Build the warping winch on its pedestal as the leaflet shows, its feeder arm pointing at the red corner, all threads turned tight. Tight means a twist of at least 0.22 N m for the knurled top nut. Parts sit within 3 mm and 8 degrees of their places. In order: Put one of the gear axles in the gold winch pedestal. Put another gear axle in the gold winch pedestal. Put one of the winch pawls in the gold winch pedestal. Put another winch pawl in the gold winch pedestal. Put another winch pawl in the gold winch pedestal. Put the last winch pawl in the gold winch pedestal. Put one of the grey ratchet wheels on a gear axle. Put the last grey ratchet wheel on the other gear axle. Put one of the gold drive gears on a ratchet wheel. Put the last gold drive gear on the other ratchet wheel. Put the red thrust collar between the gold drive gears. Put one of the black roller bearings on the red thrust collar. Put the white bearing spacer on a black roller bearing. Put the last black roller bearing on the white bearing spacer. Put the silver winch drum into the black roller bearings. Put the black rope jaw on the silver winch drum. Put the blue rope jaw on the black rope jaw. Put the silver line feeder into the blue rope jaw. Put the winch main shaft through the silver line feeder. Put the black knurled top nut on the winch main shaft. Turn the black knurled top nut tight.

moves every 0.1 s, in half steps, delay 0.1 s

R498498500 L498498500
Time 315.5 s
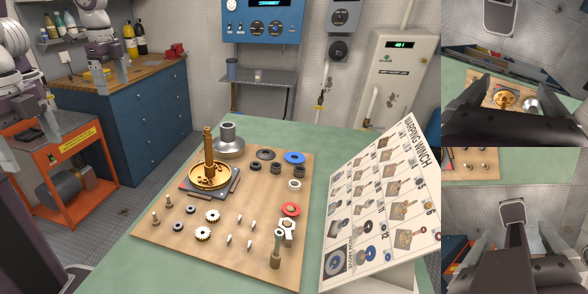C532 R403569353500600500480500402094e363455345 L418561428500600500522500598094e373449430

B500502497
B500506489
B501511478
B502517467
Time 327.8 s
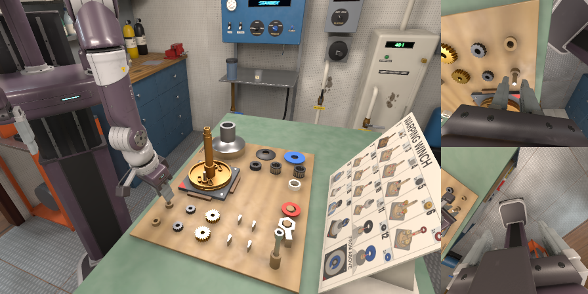C532 R389569350500600500414500449094e356455375 L454627382517596521423500563024e438502384

L499512501e500514503
Re499504501 L497506503e500508506
L499500501e501502501
Le503500500
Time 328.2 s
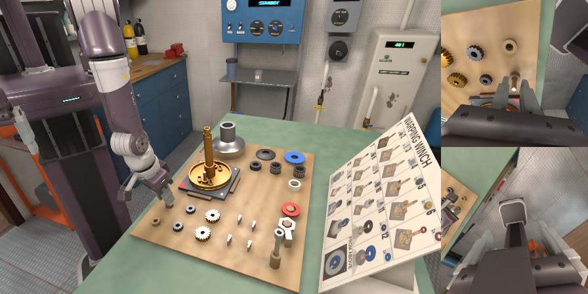C532 R389569350500600500414500449094e356456375 L454630382517596521423500563024e438506384

hold
L499498501500500500476
hold
hold
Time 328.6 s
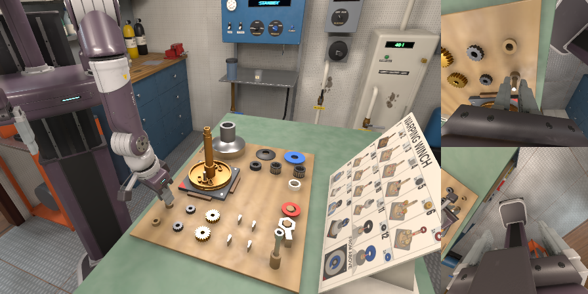C532 R389569350500600500414500449094e356455375 L455630382517596521423500563009e438506384

hold
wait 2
L499474501
L503448503500504503500
L524436509500518508500
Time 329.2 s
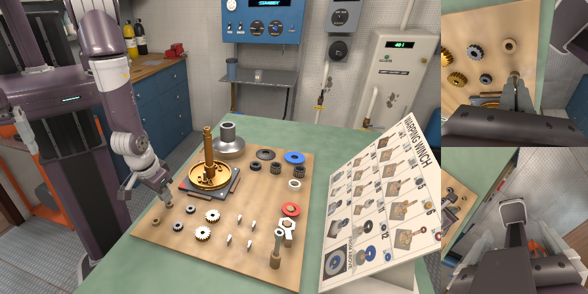C532 R389569350500600500414500449094e356455375 L454628382517596521423500563008e437504385

L549440518501538514500
L577448525499558518500
L595458530498572520500
L599464532495576520500
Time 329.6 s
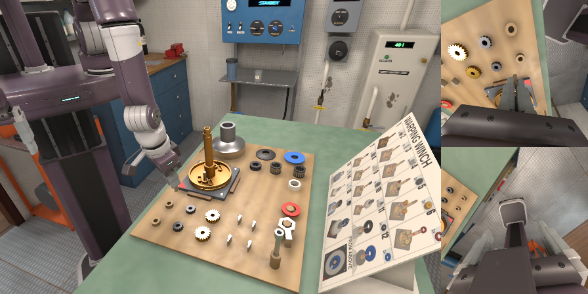C532 R389569350500600500414500449094e356455375 L464616384513598516441494581008e446492391

L593466532495576517500
L586468531494574516500
L579470532492572512500
L572472543489576509500
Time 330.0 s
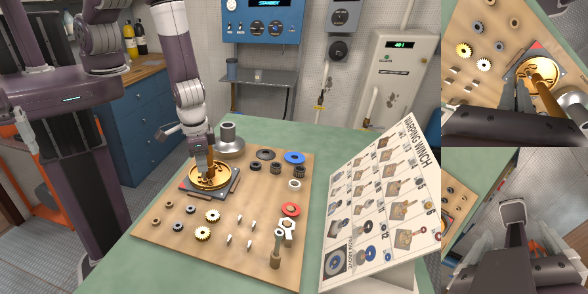C532 R390569350500600500414500449094e356455375 L484609390505600507492494600008e463485402

L563474559487580505500
L551480575486582503500
L533488585486580498500
L517494590484578494500
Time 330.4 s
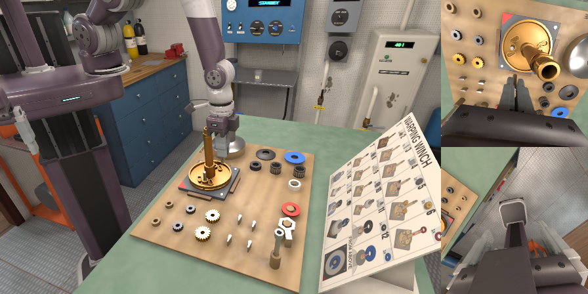C532 R389569350500600500414500449094e356455375 L499604402501600496546503589008e471483417

L499506584484578488500
L483518571485578486500
L461536548485578484500
L440554518484578482500
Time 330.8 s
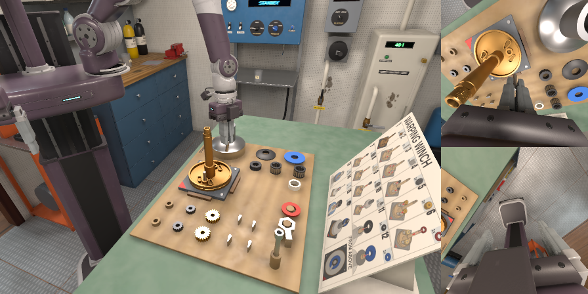C532 R390569350500600500414500449094e356455375 L500606419501599483586507550008e474483434

Re501500499 L441560502488564483500e453564522
L459552497494538489500
L477534498497516494500
hold
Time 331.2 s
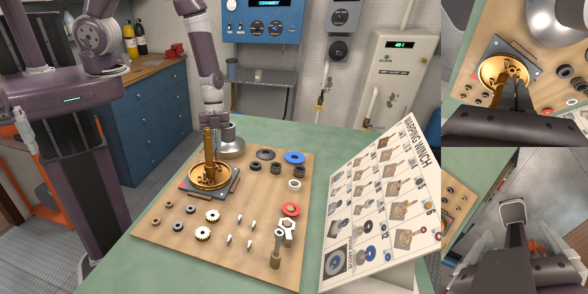C532 R389569350500600500414500449094e356455375 L490617422502597474600500508008e467495439

L496502502
hold
hold
hold
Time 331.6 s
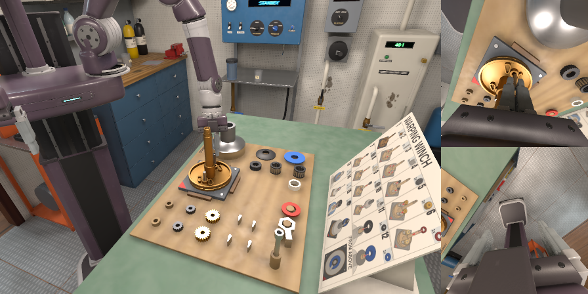C532 R390569350500600500414500449094e356455375 L489620422502596473600500506008e466497440

hold
L496496499
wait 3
L497500500
L497504497499502501500
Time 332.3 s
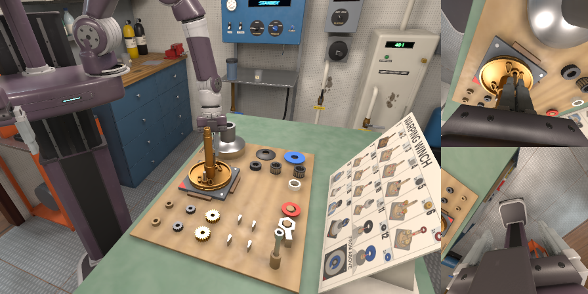C532 R390569350500600500414500449094e356455375 L489619422502596473600500506008e466497439

L497508497
L499508499500500500500
L497508500
L497508500
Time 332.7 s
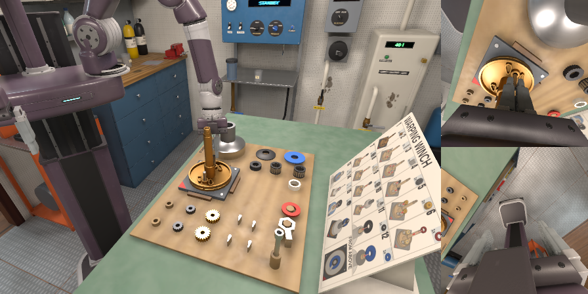C532 R390569350500600500414500449094e356455375 L489621421501596473600501506008e467499439

L497508500500500500500
L497508500
L497504500
hold
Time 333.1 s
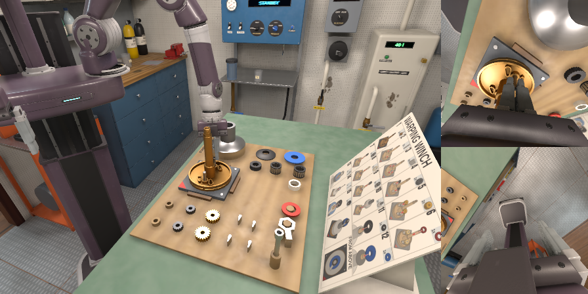C532 R389569350500600500414500449094e356455375 L489623421501596473600501506008e468501439

hold
L497498500500500500511
hold
hold
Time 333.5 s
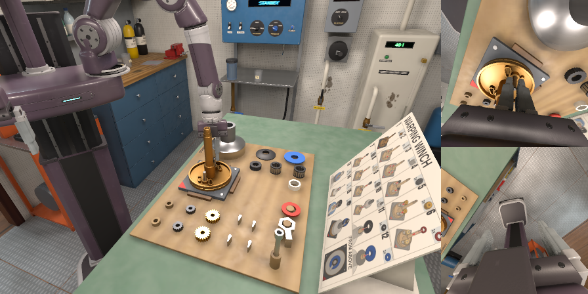C532 R389569350500600500414500449094e356455375 L489624421501596473600501506019e468501439

hold
L499492501
L499470501
L506446503503496500516
L530430506510486504500
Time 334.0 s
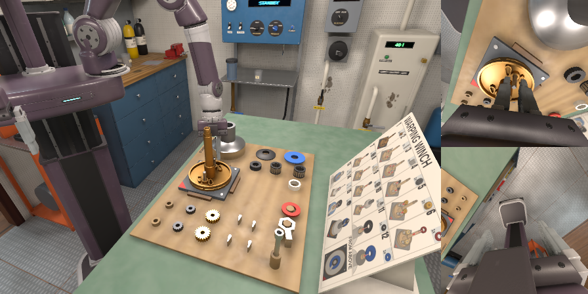C532 R390569350500600500414500449094e356455375 L489621421501596473600501506019e467499439

L551428504517474508500
L559440484522468509500
Re500500500 L558454461524464509500e533462438
L546474436524462506500
